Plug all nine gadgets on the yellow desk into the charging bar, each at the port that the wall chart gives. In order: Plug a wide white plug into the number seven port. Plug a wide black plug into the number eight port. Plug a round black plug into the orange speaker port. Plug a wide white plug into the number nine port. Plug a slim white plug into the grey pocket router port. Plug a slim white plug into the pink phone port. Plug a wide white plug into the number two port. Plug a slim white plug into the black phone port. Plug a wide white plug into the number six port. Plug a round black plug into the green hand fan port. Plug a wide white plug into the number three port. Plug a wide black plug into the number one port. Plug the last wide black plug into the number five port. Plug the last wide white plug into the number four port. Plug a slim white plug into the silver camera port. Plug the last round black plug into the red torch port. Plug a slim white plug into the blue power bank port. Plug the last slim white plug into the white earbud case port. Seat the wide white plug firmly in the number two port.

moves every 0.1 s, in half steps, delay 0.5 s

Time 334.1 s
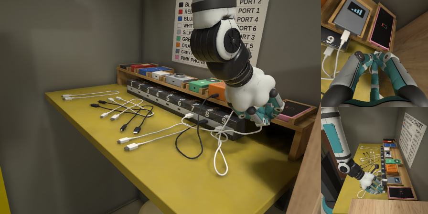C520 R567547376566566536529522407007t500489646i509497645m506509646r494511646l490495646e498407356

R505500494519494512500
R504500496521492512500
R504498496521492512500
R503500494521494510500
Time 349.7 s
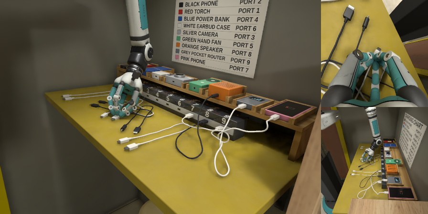C520 R468572428476577441421520558009t500485646i509496644m509510646r497509643l492494643e465427438

R498496496
R498490496
R498484498m495495497
R500482498t500503498i499501500m496496498r500497499l502503499
R498484496t500504498i499501499m496496497r501496498l503503498
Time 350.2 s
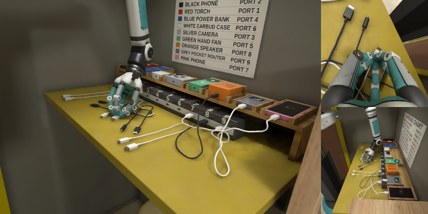C520 R468572428476577441421520558009t500486646i509496644m509510646r497509644l492494644e465427438

R499482494t500505498i498501499m495495497r501495498l504503498
R500482496t500505497i497502498m494494496r502494497l505503497
R500488496
Rt500505497i497502498
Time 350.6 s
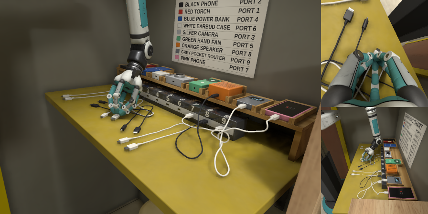C520 R468569428476577441421519558009t500486646i509497644m508510646r495510645l490495645e465424438

hold
hold
hold
hold
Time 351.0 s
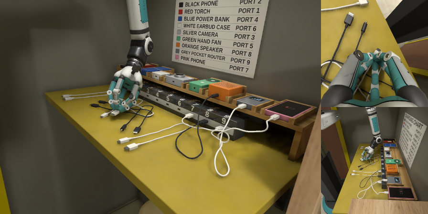C520 R468566427476577441421519558008t500487646i508497643m508509646r495510645l491495645e465421438

hold
hold
hold
hold
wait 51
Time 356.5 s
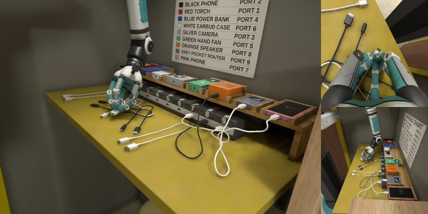C520 R468566427476577441421519558008t500487645i508497643m507509646r495510645l491495644e465421438

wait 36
R494498485
R489496471
R482496450
R475496435
R474494427500498500500
R474494425500494500500
R477494423500486500500
R479494423500478500500
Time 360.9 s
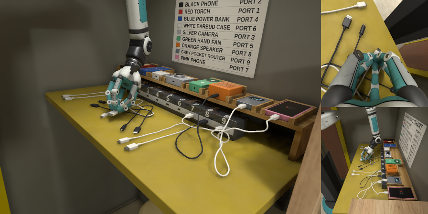C520 R466566423476577441421519558008t500487645i508497643m507509646r495510645l491495644e466419437

R483494424500472498500
R486494426500468498500
R488492446500466500500
R493490471500464500500
